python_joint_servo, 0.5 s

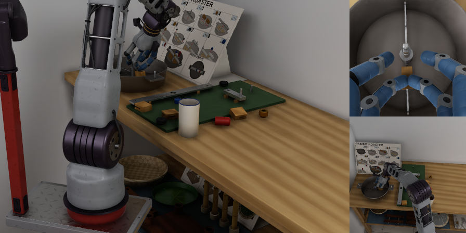R joints 4 13 105 33 50 12, 873 64 77, 29 39 -87, 82 -57 2, 35, tips 18 -25 146, 18 25 147, -18 6 144, -18 -6 144. Torso joints 173. Camera -901 -531 656, 89 23 -38, 26 -97 2
arm.servo_j([0.072, 0.223, 1.840, 0.569, 0.873, 0.205])
arm.gripper.move(0.035)
arm.move_thumb(0.018, -0.025, 0.146)
arm.move_index(0.018, 0.025, 0.147)
arm.move_middle(-0.018, 0.006, 0.144)
arm.move_ring(-0.018, -0.006, 0.144)
torso.move(0.173)

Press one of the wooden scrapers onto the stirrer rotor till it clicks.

arm.servo_j([0.067, 0.238, 1.858, 0.583, 0.844, 0.186])
arm.move_thumb(0.018, -0.026, 0.146)
arm.move_index(0.018, 0.026, 0.147)
arm.move_middle(-0.018, 0.001, 0.142)
arm.move_ring(-0.018, -0.001, 0.142)
